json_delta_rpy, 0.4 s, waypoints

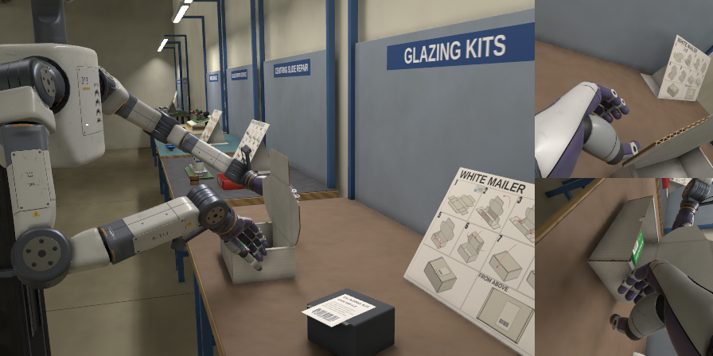R 517 -111 69, 61 5 -79, -10 99 -2, 32, tips 15 24 124, 21 73 126, 4 70 126, -13 70 122, -27 72 109. L 603 225 130, 16 -90 -41, -98 -18 1, 43, tips 16 -17 125, 21 -76 125, 4 -76 125, -13 -77 122, -27 -78 109. Base. Camera 522 -1240 480, 3 98 -18, 100 -3 -3

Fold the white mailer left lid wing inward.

{"right": {"position": {"x": -4.6, "y": -1.0, "z": 2.8}, "rotation": {"roll": -0.7, "pitch": -0.6, "yaw": -0.1}, "grip": 0.27, "thumb": {"thumb_x": -0.1, "thumb_y": 3.6, "thumb_z": 0.0}, "index": {"index_x": 0.2, "index_y": -7.3, "index_z": -1.0}, "middle": {"middle_x": 0.5, "middle_y": -6.5, "middle_z": -0.6}, "ring": {"ring_x": -0.1, "ring_y": -4.4, "ring_z": 0.0}, "little": {"little_x": 0.0, "little_y": -5.0, "little_z": 0.0}}, "left": {"position": {"x": -5.2, "y": 0.6, "z": 3.4}, "rotation": {"roll": 0.1, "pitch": -0.3, "yaw": 0.1}, "thumb": {"thumb_x": -0.9, "thumb_y": -1.0, "thumb_z": 0.0}, "index": {"index_x": 0.0, "index_y": 0.1, "index_z": 0.0}, "middle": {"middle_x": 0.0, "middle_y": -0.7, "middle_z": 0.1}, "ring": {"ring_x": 0.0, "ring_y": -0.6, "ring_z": -0.1}, "little": {"little_x": -0.1, "little_y": 0.2, "little_z": 0.0}}}
